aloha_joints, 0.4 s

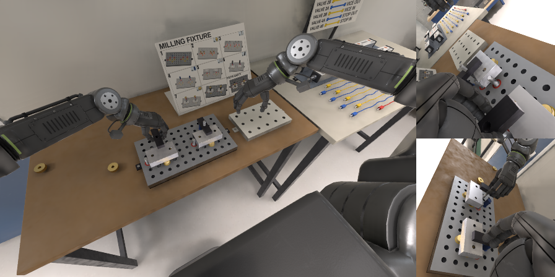R joints 118 86 -121 109 119 -61 -51, 431 -342 196, 0 0 -100, 42 91 0, 63, tips 13 2 104, 18 77 105, 3 77 105, -11 77 102, -24 79 90. L joints 84 16 -100 73 116 -50 -51, 531 -52 106, 0 0 -100, 8 100 0, 20, tips 13 -22 104, 18 -55 105, 3 -54 105, -10 -53 103, -23 -52 91. Torso joints 771. Base. Camera 121 -36 584, 54 -28 -79, -45 -89 0
[1.472, 0.287, -1.737, 1.275, 2.032, -0.881, -0.882, 0.25, 0.013, -0.022, 0.104, 0.018, -0.055, 0.105, 0.003, -0.054, 0.105, -0.010, -0.053, 0.103, -0.023, -0.052, 0.091, 2.060, 1.506, -2.103, 1.897, 2.074, -1.067, -0.896, 0.78, 0.013, 0.002, 0.104, 0.018, 0.077, 0.105, 0.003, 0.077, 0.105, -0.011, 0.077, 0.102, -0.024, 0.079, 0.090, 0.771, 0.000, 0.000, 0.000]

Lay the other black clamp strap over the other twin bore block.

[1.462, 0.279, -1.751, 1.262, 2.037, -0.864, -0.896, 0.06, 0.012, -0.041, 0.098, 0.017, -0.045, 0.102, 0.004, -0.049, 0.103, -0.010, -0.049, 0.101, -0.023, -0.052, 0.091, 2.063, 1.506, -2.100, 1.897, 2.075, -1.073, -0.893, 0.78, 0.012, 0.002, 0.104, 0.018, 0.077, 0.105, 0.003, 0.077, 0.105, -0.011, 0.077, 0.102, -0.024, 0.079, 0.090, 0.769, 0.000, 0.000, 0.000]
